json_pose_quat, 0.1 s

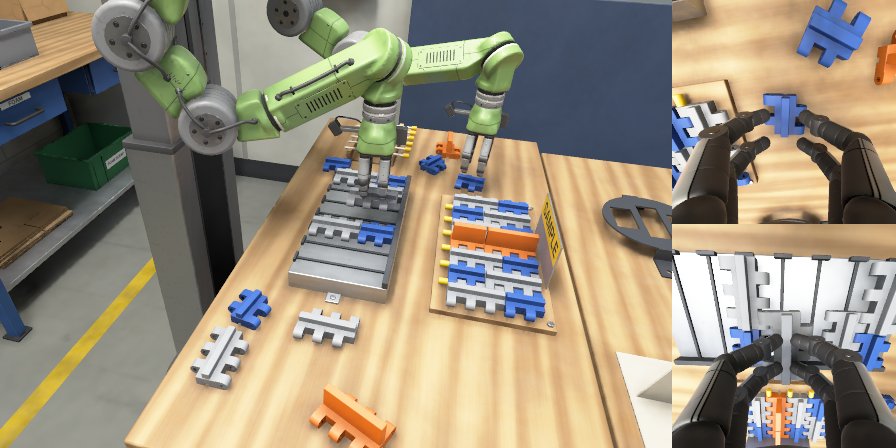R 342 -107 957, 1 -1 -100, -6 100 -1, 7, tips 19 -8 145, 18 15 145, -18 14 146, -18 -9 146. L 545 150 911, 0 0 -100, 17 99 0, 31, tips 19 24 146, 18 -23 147, -18 -24 147, -18 24 147. Base. Camera 437 -896 1434, -17 80 -58, 97 23 3
{"right": {"position": [0.342, -0.107, 0.957], "rotation": [0.007, -0.028, 1.000, -0.005], "gripper": 0.007, "thumb": [0.019, -0.008, 0.145], "index": [0.018, 0.015, 0.145], "middle": [-0.018, 0.014, 0.146], "ring": [-0.018, -0.009, 0.146]}, "left": {"position": [0.545, 0.150, 0.911], "rotation": [0.001, -0.086, -0.996, 0.001], "gripper": 0.031, "thumb": [0.019, 0.024, 0.146], "index": [0.018, -0.023, 0.147], "middle": [-0.018, -0.024, 0.147], "ring": [-0.018, 0.024, 0.147]}, "base": [0.000, 0.000, 0.000]}

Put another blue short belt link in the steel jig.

{"right": {"position": [0.300, -0.075, 0.953], "rotation": [-0.002, -0.006, 1.000, -0.001], "gripper": 0.000, "thumb": [0.019, 0.000, 0.141], "index": [0.018, 0.004, 0.141], "middle": [-0.018, -0.003, 0.139], "ring": [-0.018, 0.006, 0.139]}, "left": {"position": [0.545, 0.150, 0.910], "rotation": [0.000, -0.086, -0.996, 0.000], "gripper": 0.032, "thumb": [0.019, 0.023, 0.146], "index": [0.018, -0.024, 0.147], "middle": [-0.018, -0.024, 0.146], "ring": [-0.018, 0.023, 0.147]}}
